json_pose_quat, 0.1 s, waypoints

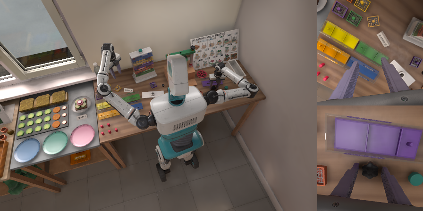R 303 -481 27, 0 0 -100, -26 -97 0, 53. L 538 293 308, 0 0 -100, 56 -83 0, 53. Base. Camera -533 294 1391, 52 -15 -84, -36 -93 -5
{"right": {"position": [0.303, -0.481, 0.027], "rotation": [0.002, -0.991, 0.132, 0.001], "gripper": 0.053}, "left": {"position": [0.538, 0.293, 0.308], "rotation": [0.001, -0.956, -0.294, -0.001], "gripper": 0.053}, "base": [0.000, 0.000, 0.000]}

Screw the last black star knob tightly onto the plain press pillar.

{"right": {"position": [0.303, -0.482, 0.025], "rotation": [0.002, -0.991, 0.132, -0.001]}, "left": {"position": [0.539, 0.293, 0.308], "rotation": [-0.001, -0.956, -0.294, 0.001]}}
